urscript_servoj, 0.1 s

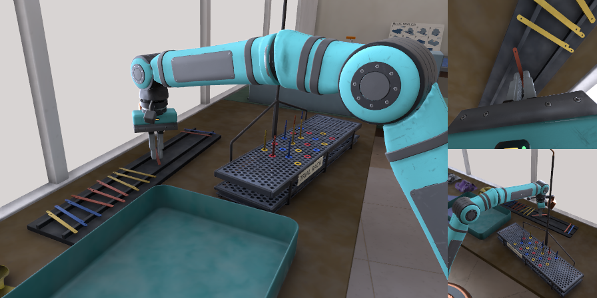R joints -7 30 71 0 79 34, 942 108 41, 0 0 -100, 46 89 0, 7. Base. Camera 189 600 438, 65 -65 -39, -70 -72 2
servoj([-0.1217, 0.5249, 1.2394, 0.0006, 1.3738, 0.6001])
rq_move(240)
set_base([0.000, 0.000, 0.0000])

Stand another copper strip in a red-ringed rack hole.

servoj([-0.1102, 0.5275, 1.2344, -0.0054, 1.3711, 1.1481])
rq_move(243)
set_base([0.000, 0.000, 0.0002])
